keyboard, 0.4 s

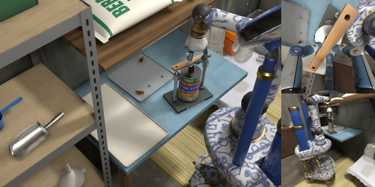R 218 1097 1183, -4 100 5, 51 6 -86, 24, tips 0 -25 147, 13 12 144, -13 12 143. Base. Camera 2091, 0 74 67, 100 0 0

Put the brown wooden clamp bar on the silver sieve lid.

> d2 f2 s2 i1 q1 x15
